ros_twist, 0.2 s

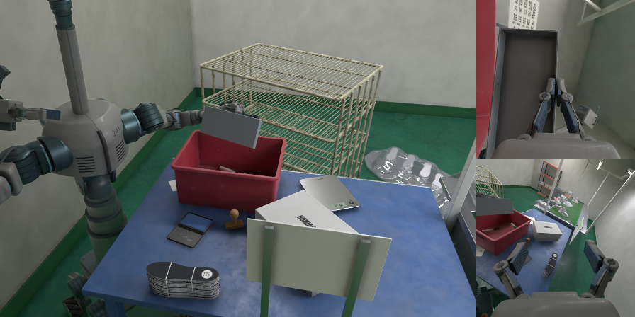R 297 -163 1285, 63 76 -16, 74 -53 41, 96. L 295 485 1072, 72 -60 35, -9 43 90, 2. Base. Camera 1185 -420 1662, -60 60 -53, 71 70 0

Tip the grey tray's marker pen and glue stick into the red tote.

right_twist: {linear: {x: 0.000, y: 0.000, z: 0.000}, angular: {x: 0.00, y: 0.00, z: 0.00}}
right_gripper: {position: 0.096}
left_twist: {linear: {x: 0.000, y: 0.000, z: 0.003}, angular: {x: 0.00, y: 0.00, z: 0.00}}
left_gripper: {position: 0.000}
cmd_vel: {linear: {x: 0.000, y: 0.000}, angular: {z: 0.00}}
